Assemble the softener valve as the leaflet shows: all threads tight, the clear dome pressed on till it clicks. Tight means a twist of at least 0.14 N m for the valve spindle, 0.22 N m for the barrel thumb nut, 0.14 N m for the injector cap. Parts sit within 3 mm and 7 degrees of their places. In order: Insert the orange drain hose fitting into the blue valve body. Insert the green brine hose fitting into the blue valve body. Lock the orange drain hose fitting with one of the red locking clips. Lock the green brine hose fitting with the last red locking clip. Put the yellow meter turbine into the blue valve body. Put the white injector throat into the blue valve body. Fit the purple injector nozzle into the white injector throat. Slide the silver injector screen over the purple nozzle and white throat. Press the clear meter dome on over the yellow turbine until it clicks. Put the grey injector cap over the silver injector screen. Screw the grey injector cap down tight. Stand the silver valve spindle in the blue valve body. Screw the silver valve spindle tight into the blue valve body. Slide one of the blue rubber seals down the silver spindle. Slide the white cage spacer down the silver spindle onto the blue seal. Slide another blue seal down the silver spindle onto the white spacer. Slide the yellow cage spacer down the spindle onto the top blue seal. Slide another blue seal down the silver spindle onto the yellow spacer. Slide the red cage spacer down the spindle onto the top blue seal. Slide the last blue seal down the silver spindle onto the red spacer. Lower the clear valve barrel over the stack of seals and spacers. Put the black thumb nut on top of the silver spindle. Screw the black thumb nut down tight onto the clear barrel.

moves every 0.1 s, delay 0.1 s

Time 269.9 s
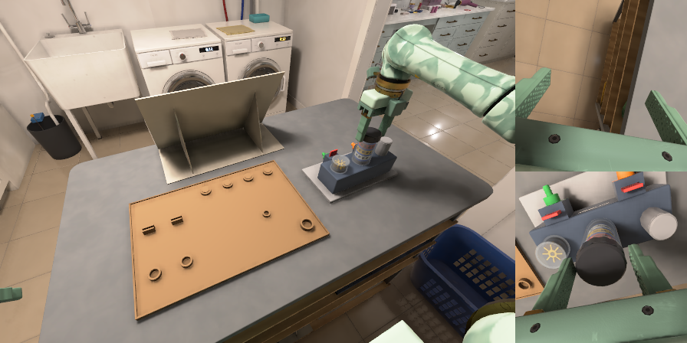C544 R576592380500600499589500546062e606547315 L376614280481591538590500543110e376570188 E475544

R500499500500443500500
R500500499500443501500
R500500499500443501500
R500499499500443501500
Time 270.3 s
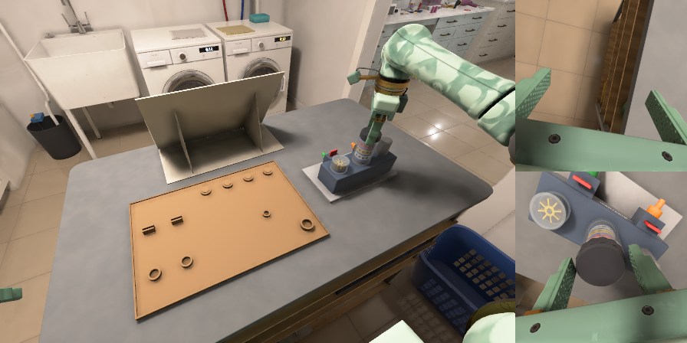C544 R576592380500600499525501597062e606549315 L377614280481591538590500543110e376570188 E475544

R500499500500443500500
R500500500500442500500
R500500499500442501500
R500500499500443501500
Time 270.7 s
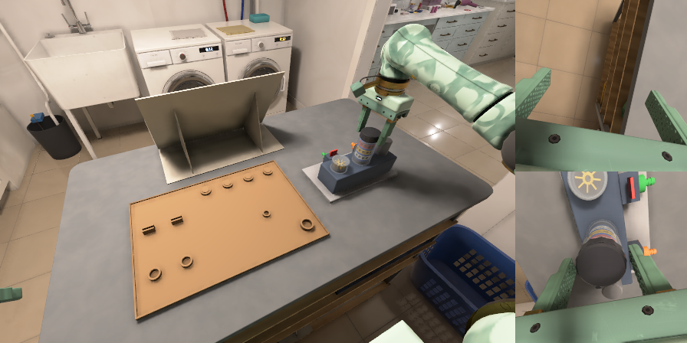C544 R576592380501600499445501583062e605552315 L377614280481591538590500543110e376570188 E475544

R500499500500443501500
R500500500500443501500
R500500499500443501500
R500500499500443501500
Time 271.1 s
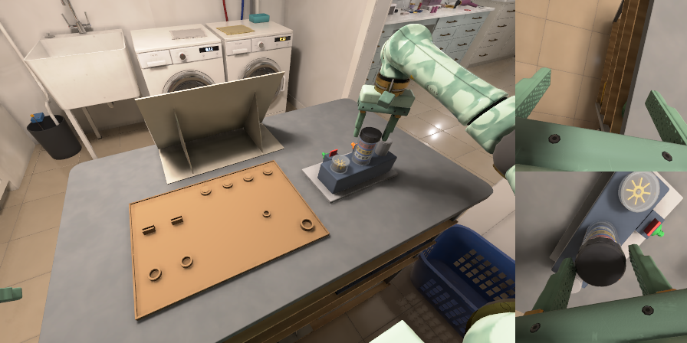C544 R576592380500600499401501515062e604554316 L377614280481591538590500543110e377570188 E475544

R500499499500443501500
R501499500500450501483
R500500500500489500500
R499500499500531499500
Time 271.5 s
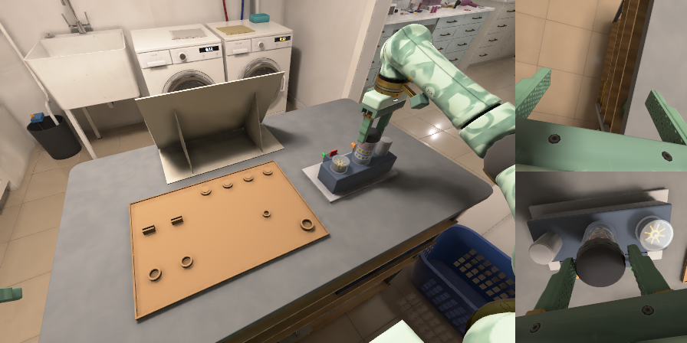C544 R577591380500600499420500439053e602558316 L377614280481591538590500543110e376570188 E475544

R499500500500553499500
R500500500500558499500
R500500500501559498500
R500500500500558498500
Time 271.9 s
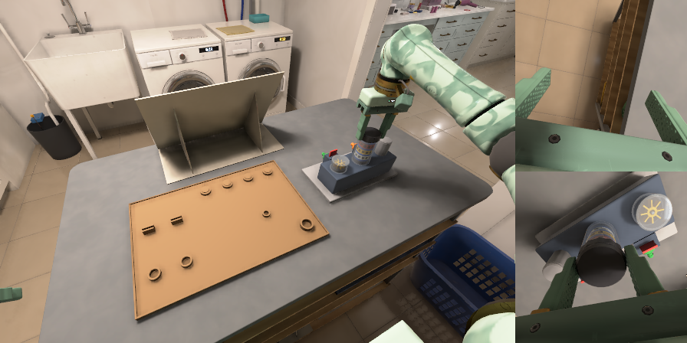C544 R576592380500600499400500495053e603555316 L376614281481591538590500543110e376570188 E475544

R500500500500557498500
R500500500500557498500
R501500500499558498500
R501500500499558498500
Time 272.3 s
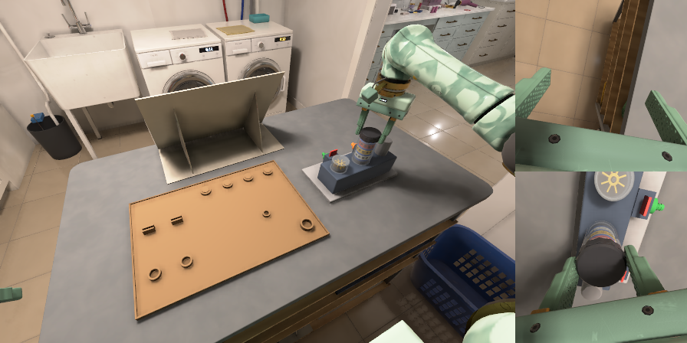C544 R576592380499600500430500571053e605552315 L376614281481591538590500543110e376570188 E475544

R501500500498557498500
R501500499498557498500
R501500499498558499500
R501500499498558499500
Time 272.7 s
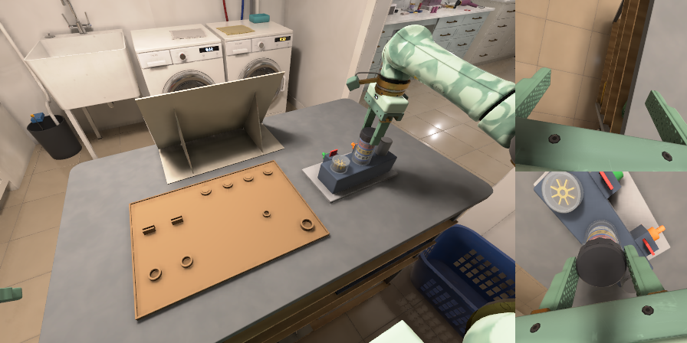C544 R576592380500600500506500600053e606549315 L377614280481591538590500543110e377570188 E475544

R501500499499557499500
R501500499499557499500
R501500499499558500500
R501500499499558500500
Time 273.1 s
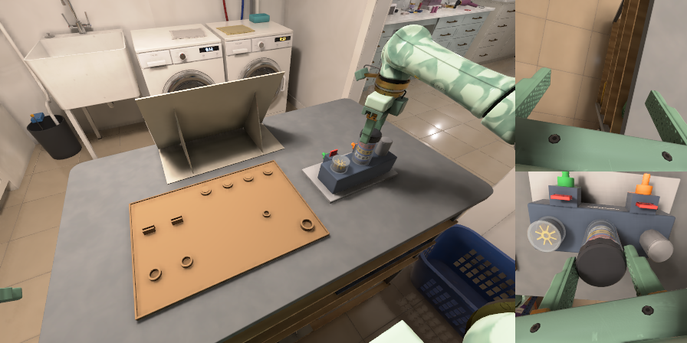C544 R576592380501600500578499563053e606547315 L377614280481591538590500543110e377570188 E475544

R500500499499557500500
R500500499499557499500
R500500499500558499500
R500500499500558499500
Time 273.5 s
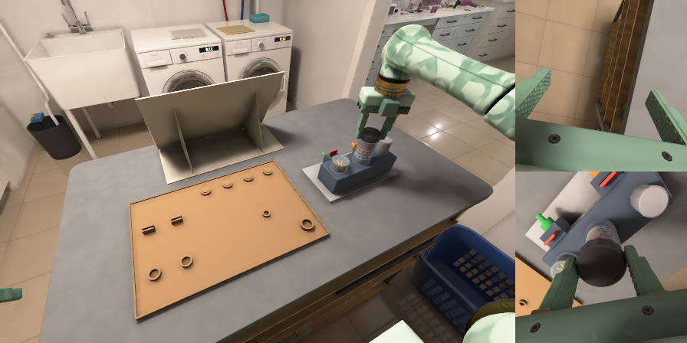C544 R576592380501600499599499484053e606545315 L376614280481591538590500543110e376570188 E475544

R501500499500557499500
R500500499500557499500
R500500499499558499500
R500500499499554499500
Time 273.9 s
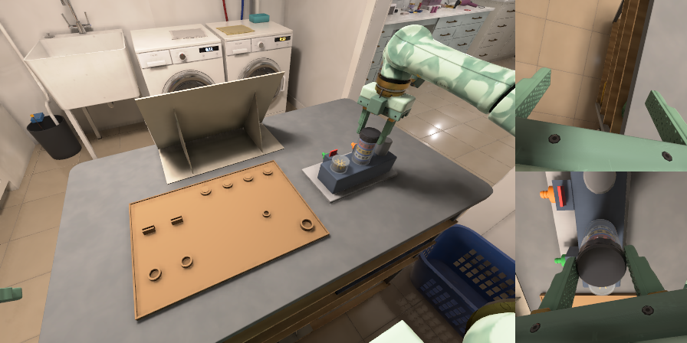C544 R576592380500600500554500416053e607544314 L377614280481591538590500543110e376570188 E475544

R500500499499534499500
R500500499499513499500
hold
hold
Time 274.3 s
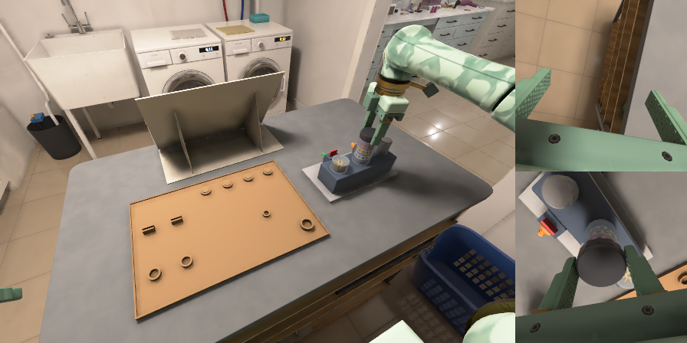C544 R576592380500600500505500400053e607543314 L376614280481591538590500543110e376570188 E475544

R500500499499478499514
R500500500499456500509
R500500500499447500500
R500499500499447500500
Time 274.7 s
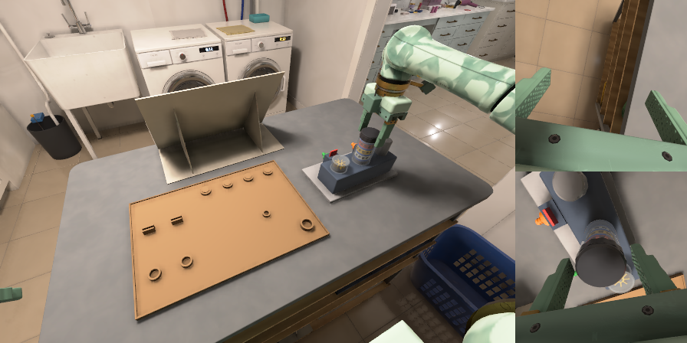C544 R576592380500600500535499406063e607543314 L377614280481591538590500543110e376570188 E475544

R500499499500447500500
R500500499500447501500
R501500500500447501500
R500500500500446501500
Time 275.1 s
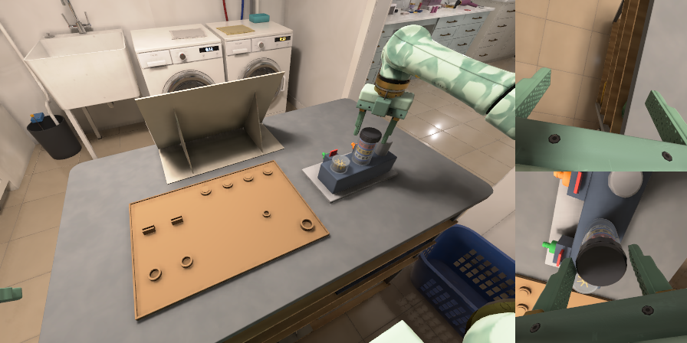C544 R576592380501600499590499457062e607545315 L377614280481591538590500543110e377570188 E475544

R500499500500446500500
R500499499500447500500
R500500499500447500500
R500500499500447501500
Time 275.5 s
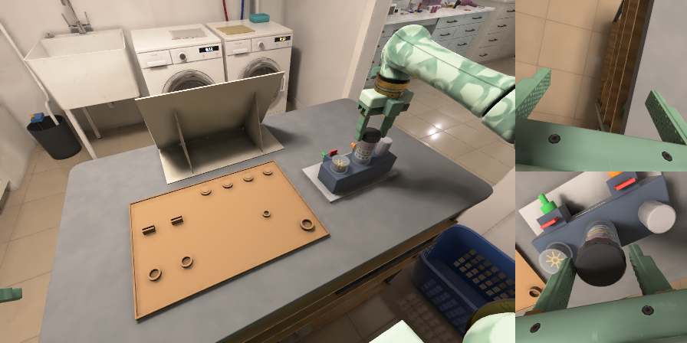C544 R576592380501600499594500533062e606547315 L377614280481591538590500543110e376570188 E475544

R500500500499447501500
R500499500500447501500e499501501
R500500499500446500500
R500499499500446500500
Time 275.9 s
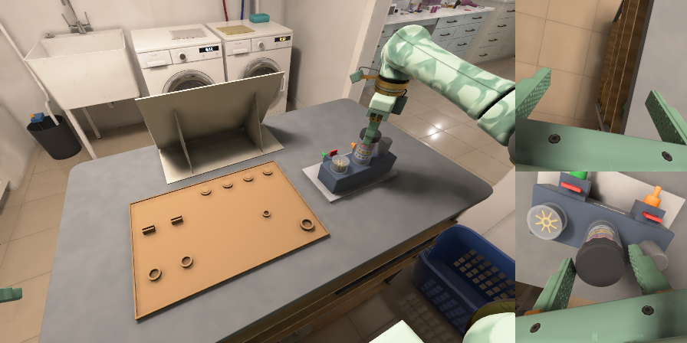C544 R576592380500600499544501590062e605549315 L376614280481591538590500543110e376570188 E475544

R500500499500447501500
R500499500500447501500
R500499500500447501500
R500500499500447501500
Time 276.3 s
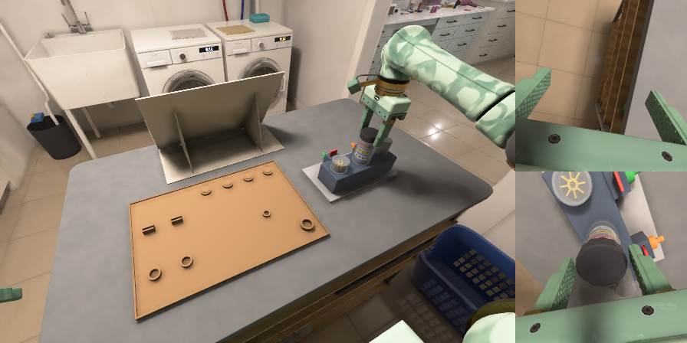C544 R576592380501600499468501595062e605550315 L376614280481591538590500543110e376570188 E475544

R500500499500447501500
R500500499500447500500
R500499500500447500500
R500500500500446501500
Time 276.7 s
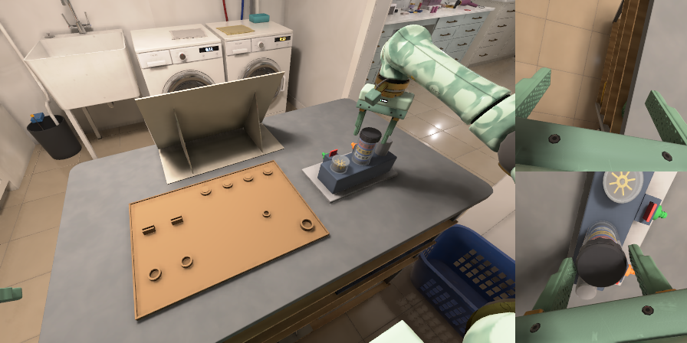C544 R576592380501600499411501545062e604553315 L376614280481591538590500543110e376570188 E475544

R500500500500446501500
R501500499500447501500
R500499499500447501500
R500499499500454501483
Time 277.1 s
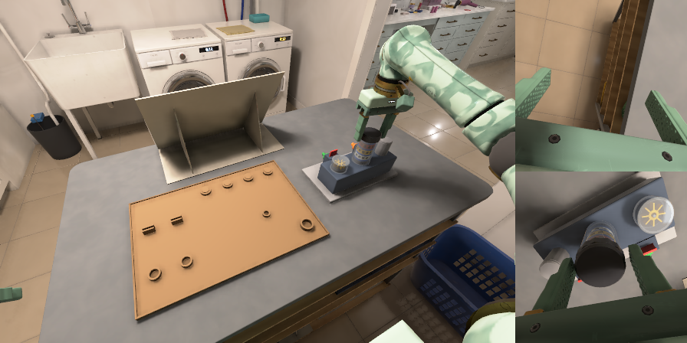C544 R576592380501600499405500469062e603556316 L376614280481591538590500543110e376570188 E475544

R500500500500491500500
R500500500500533499500
R499500500500554499500
R500500500500558499500
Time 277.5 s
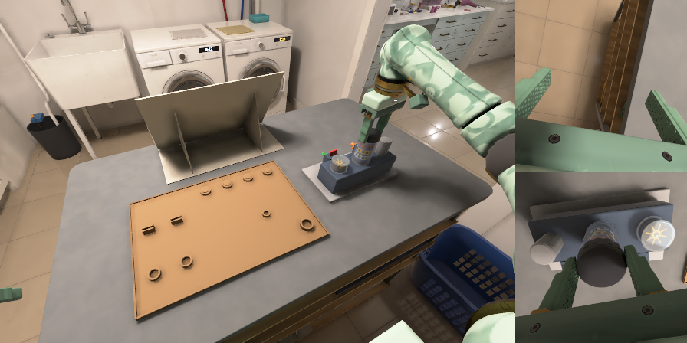C544 R576592380501600499411500454053e603556316 L376614281481591538590500543110e376570188 E475544

R500500500500558499500
R500500500500558498500
R500500500500558498500
R500500500500558498500
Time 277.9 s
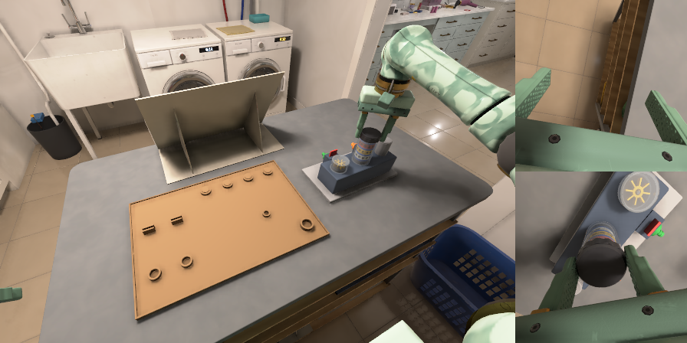C544 R576592380500600499407500536053e604553315 L376614281481591538590500543110e376570188 E475544

R501500500499558498500
R501500500499557498500
R501500500499557498500
R501500500498558498500
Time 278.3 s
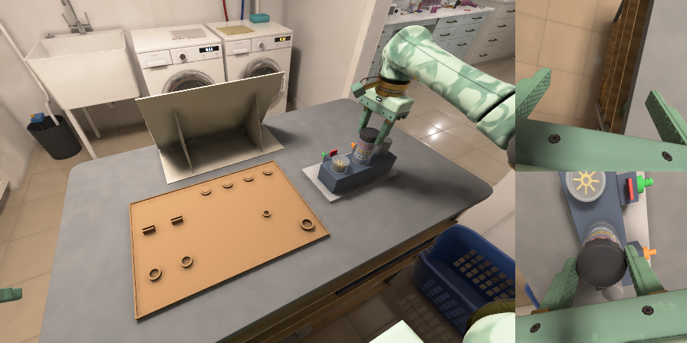C544 R576592380499600500465500593053e606550315 L377614281481591538590500543110e376570188 E475544

R501500499498558499500
R501500499499557499500
R501500499499557499500
R501500499499558499500
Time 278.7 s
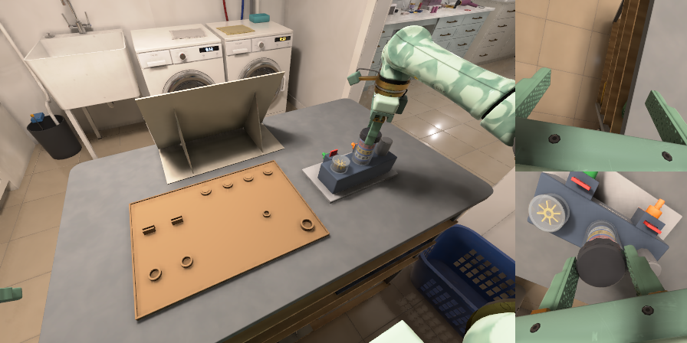C544 R576592380501600500546499589053e606548314 L377614280481591538590500543110e377570188 E475544

R501500499499558500500
R501500499499557500500
R501500499499557499500
R500500499499558499500
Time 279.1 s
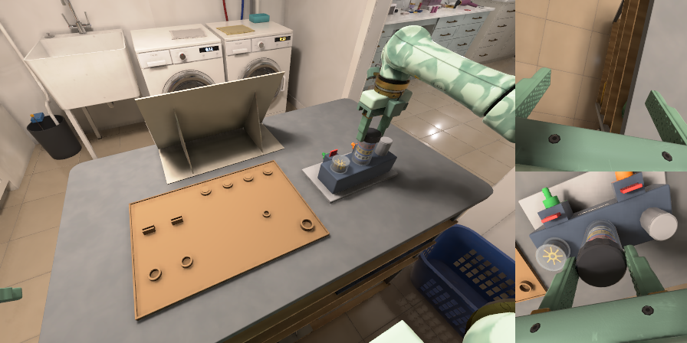C544 R576592380501600500597500526053e606546315 L377614280481591538590500543110e377570188 E475544

R500500499500558499500
R500500499500557499500
R500500499500557499500
R500500499499557499500
